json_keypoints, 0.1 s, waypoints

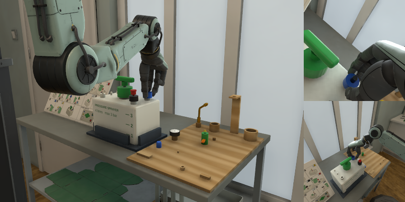R 215 485 180, -13 5 -99, 33 94 0, 25, tips 19 35 148, 31 80 150, 8 78 149, -13 49 70. Base. Camera 301 -458 385, -7 97 -24, 100 7 -1
{"arm": {"points": [230.1, 479.3, 298.9, 207.3, 463.8, 179.9, 222.3, 506.2, 180.0], "thumb": [18.5, 35.0, 148.2], "index": [31.4, 80.2, 150.2], "middle": [7.9, 77.9, 149.0], "ring": [-13.2, 49.5, 70.0]}, "base": [0.0, 0.0, 0.000]}

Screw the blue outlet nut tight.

{"arm": {"points": [224.7, 473.9, 298.9, 202.8, 473.2, 179.9, 222.8, 496.4, 180.0], "thumb": [21.3, 48.1, 144.3], "index": [29.9, 72.2, 148.2], "middle": [7.7, 74.1, 147.9], "ring": [-13.2, 49.5, 69.9]}}
